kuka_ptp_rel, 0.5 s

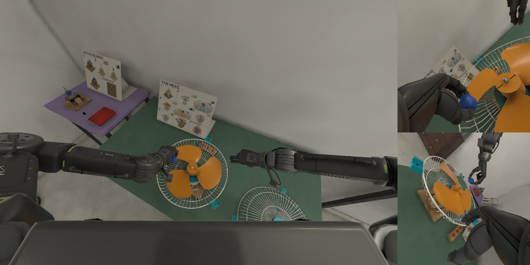R joints 76 72 -122 126 34 -14 3, 368 -191 212, 29 2 -96, 25 96 9, 64, tips 13 1 105, 19 77 106, 6 78 106, -8 34 56, -18 33 50. L joints 70 52 -118 133 -1 -63 90, 385 120 223, 14 -2 -99, -91 38 -14, 23, tips 13 -20 104, 20 -56 105, 5 -55 105, -8 -35 47, -18 -35 43. Torso joints 869. Base. Head 0 54. Camera 126 0 790, 58 0 -81, 0 -100 0

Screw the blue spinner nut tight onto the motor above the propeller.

R: PTP_REL {A1 -0.10, A2 0.08, A3 0.14, A4 0.21, A5 -0.21, A6 -0.20, A7 0.15}
L: PTP_REL {A1 -2.06, A2 -15.28, A3 1.92, A4 -5.85, A5 9.07, A6 -9.38, A7 6.40}
L: GRIP(8.7)
